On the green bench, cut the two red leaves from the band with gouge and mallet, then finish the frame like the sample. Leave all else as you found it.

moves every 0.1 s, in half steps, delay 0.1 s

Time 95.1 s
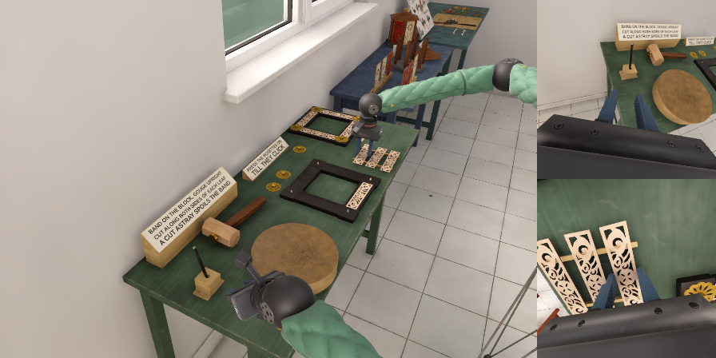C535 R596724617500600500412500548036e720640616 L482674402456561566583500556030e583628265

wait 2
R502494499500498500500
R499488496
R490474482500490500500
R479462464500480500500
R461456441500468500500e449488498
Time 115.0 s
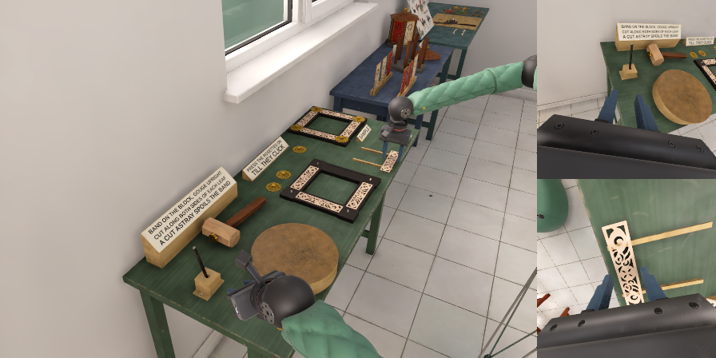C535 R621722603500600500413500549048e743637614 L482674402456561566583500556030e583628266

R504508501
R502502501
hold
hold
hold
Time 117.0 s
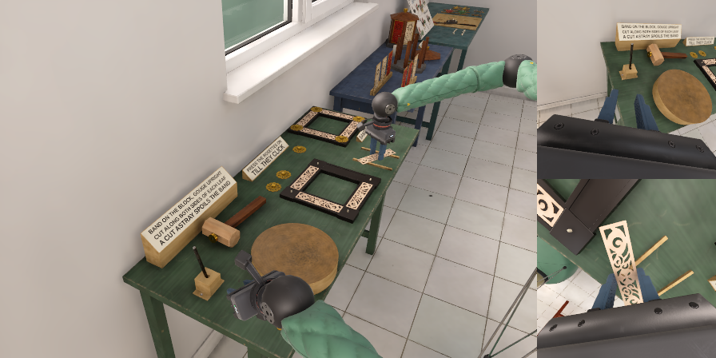C535 R598714594500600500468500595036e721637616 L481674402456561566583500556030e583628266

R406498457501598502500e391518491
R406502457500594500500e385516486
R407506461500588500500e390516482
R426520470500566500500
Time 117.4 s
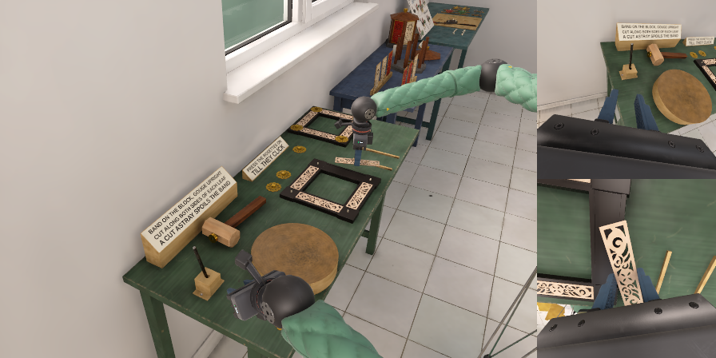C535 R579715585501600500533500594036e701640614 L482674402456561566583500556030e583628265

R445528477501546502500
R474524489501524502500
R493512496
R502504501
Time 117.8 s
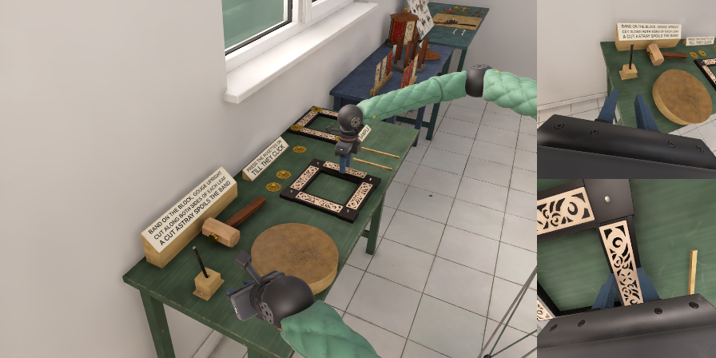C535 R571719582500600500553500585036e693643612 L482674402456561566583500556030e583628265

hold
hold
hold
hold
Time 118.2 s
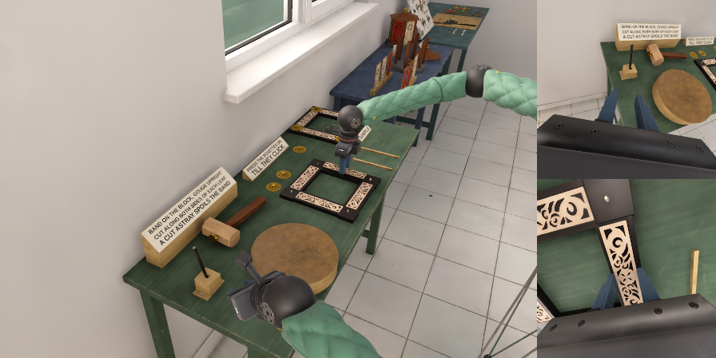C535 R571720582500600500553500585036e693644612 L482674401456561566583500556030e583628265

hold
hold
hold
R502498501
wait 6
R499500502
R497504505
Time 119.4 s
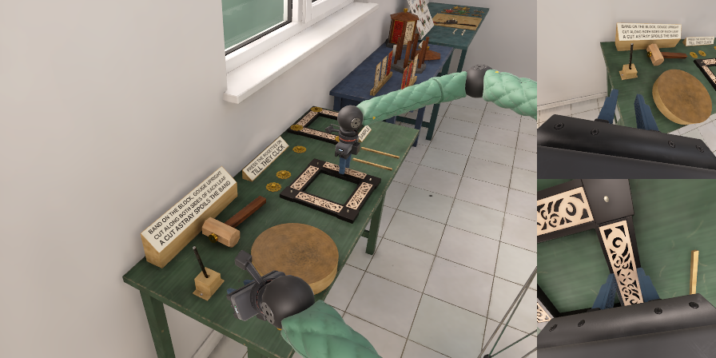C535 R571720582500600500553500585036e693644612 L482674401456561566583500556030e583628265

R499506502
R501506502
hold
hold
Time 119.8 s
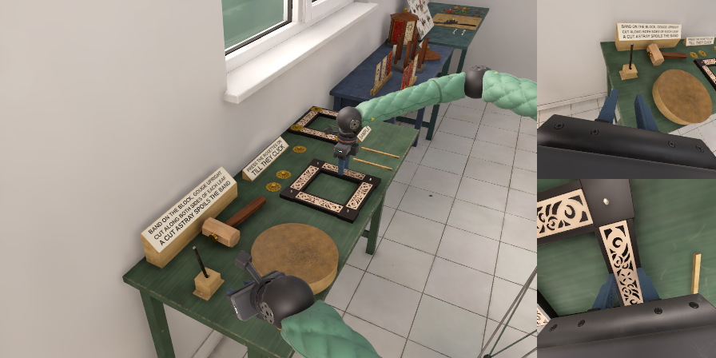C535 R570722583500600500553500585036e692645611 L482674401456561566583500556030e583628265

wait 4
R504500499
hold
hold
hold
R502500501500500500510
R502500501500500500507
hold
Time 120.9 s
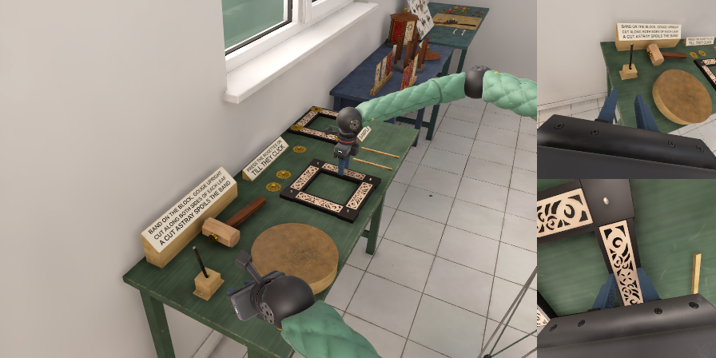C535 R570722583500600500553500585046e692645611 L482674401456561566583500556030e583628265

hold
R502496499
R502490499
R502488499
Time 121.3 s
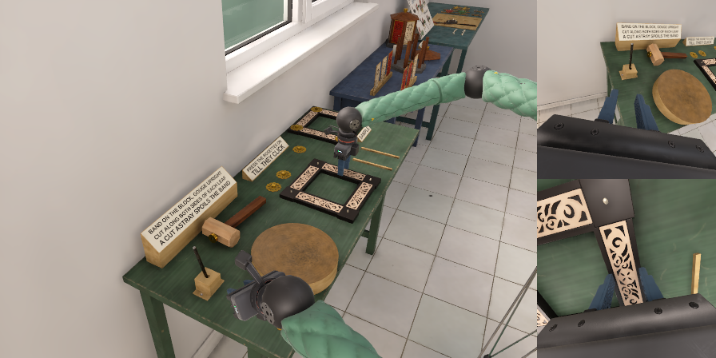C535 R570721583500600500553500585043e692644611 L482674402456561566583500556030e583628265

hold
hold
hold
R502496501
R502494501
